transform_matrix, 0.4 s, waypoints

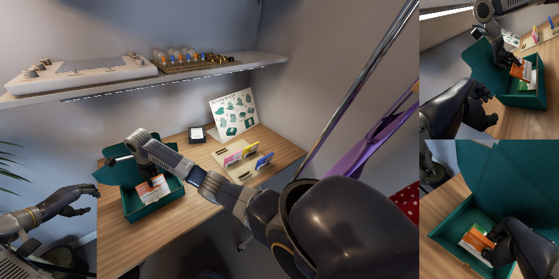R 539 -1 109, -47 -2 -88, 88 11 -47, 9, tips 16 31 124, 21 55 126, 4 54 126, -12 54 121, -27 54 109. L 538 198 149, 24 -28 -93, -60 71 -37, 33, tips 14 -23 124, 21 -70 125, 4 -70 125, -13 -72 122, -28 -73 110. Base. Camera 107 -43 651, 66 -40 -64, -52 -86 0
right matrix: -0.104 0.876 -0.470 0.539 0.994 0.109 -0.017 -0.001 0.036 -0.469 -0.882 0.109; gripper: 0.009; thumb: 0.016 0.031 0.124; index: 0.021 0.055 0.126; middle: 0.004 0.054 0.126; ring: -0.012 0.054 0.121; little: -0.027 0.054 0.109
left matrix: -0.759 -0.605 0.241 0.538 -0.651 0.706 -0.278 0.198 -0.002 -0.368 -0.930 0.149; gripper: 0.033; thumb: 0.014 -0.023 0.124; index: 0.021 -0.070 0.125; middle: 0.004 -0.070 0.125; ring: -0.013 -0.072 0.122; little: -0.028 -0.073 0.110
base: 0.000 0.000 0.000

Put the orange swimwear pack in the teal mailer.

right matrix: -0.103 0.858 -0.504 0.540 0.994 0.112 -0.012 -0.002 0.046 -0.502 -0.864 0.074; gripper: 0.000; thumb: 0.014 0.049 0.118; index: 0.020 0.046 0.122; middle: 0.004 0.051 0.124; ring: -0.012 0.052 0.121
left matrix: -0.759 -0.604 0.241 0.538 -0.651 0.707 -0.277 0.198 -0.003 -0.367 -0.930 0.150; gripper: 0.032; middle: 0.004 -0.071 0.125; little: -0.027 -0.073 0.110
